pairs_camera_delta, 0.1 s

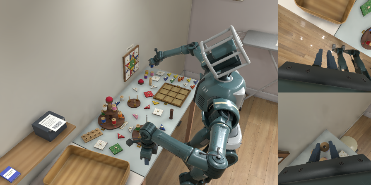R 115 -256 2210, -29 22 93, 90 -27 34, 28. L 40 331 1195, 1 79 61, 23 -60 77, 15. Base. Camera 1241, -1 -79 -61

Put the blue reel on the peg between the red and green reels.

R: position x=-16 y=+19 z=-48 rotation rx=-0.1 ry=-1.6 rz=-1.3 grip=-27 | L: position x=+0 y=+0 z=+0 | base forward=+0 left=+0 turn_left=+0.0
